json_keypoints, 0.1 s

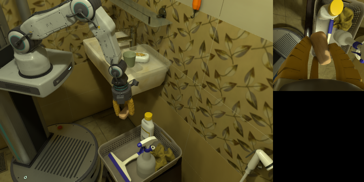R 498 2 767, 12 0 -99, 95 -31 11, 51. Camera 724 -719 1507, -18 76 -63, 97 25 2
{"arm": {"points": [483.6, 1.9, 886.5, 464.1, 12.7, 763.4, 530.9, -9.0, 771.2]}}

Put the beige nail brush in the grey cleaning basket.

{"arm": {"points": [491.4, -19.5, 837.3, 477.7, -7.1, 714.8, 532.1, -34.2, 721.3]}}
